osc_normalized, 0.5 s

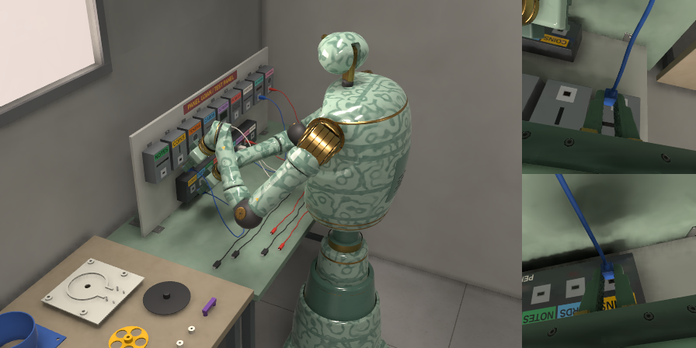R 570 48 93, 65 -2 -76, 2 100 -1, 15. L 535 190 279, 65 -1 -76, 2 100 0, 15. Base. Camera -438 1663 1290, 36 -78 -51, -90 -43 0

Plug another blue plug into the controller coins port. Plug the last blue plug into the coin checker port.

[0.086, -0.009, 0.010, 0.000, 0.000, 0.000, 1.00, 0.000, 0.000, 0.000, 0.000, 0.000, 0.000, 1.00, 0.000, 0.000, 0.000]
